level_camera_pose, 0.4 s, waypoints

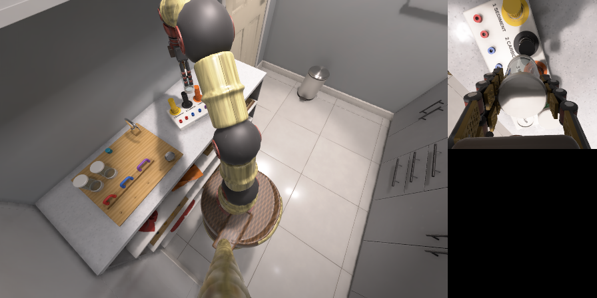R -194 562 700, 0 100 -1, -36 1 93, 54. Base. Camera 795, 0 89 45, 100 0 0
R452641425500600499464501593054 B500500500

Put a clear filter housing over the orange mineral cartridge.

R459640437500600500450500587045
